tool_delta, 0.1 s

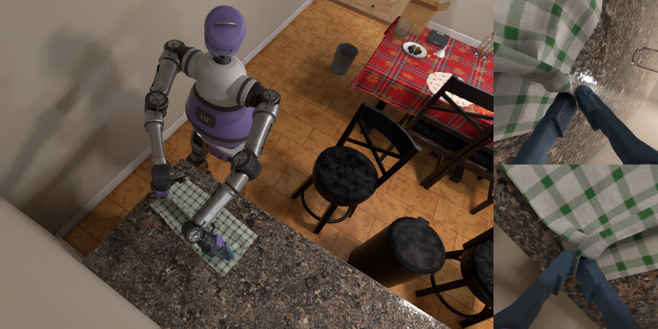R -243 1191 579, -11 99 9, 11 10 -99, 3. L 59 1197 320, 71 66 -23, 70 -68 21, 3. Camera 1249, 9 84 54, 99 -11 0

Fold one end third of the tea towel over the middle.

R499505522499500501503 L504482512500496499502
